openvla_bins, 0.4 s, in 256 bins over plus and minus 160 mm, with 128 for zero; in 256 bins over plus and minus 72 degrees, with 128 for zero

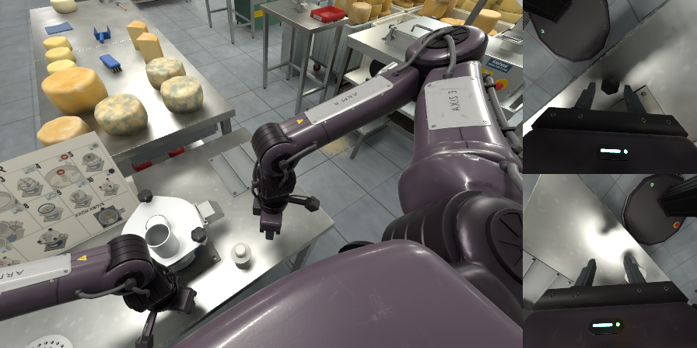R 25 139 610, -1 61 79, -12 78 -61, 52. L -210 335 582, -1 61 79, -99 -13 10, 52. Base. Camera 709, 0 -61 -79

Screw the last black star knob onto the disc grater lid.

128 128 128 128 128 128 120 127 137 139 128 128 128 121 128 128 128
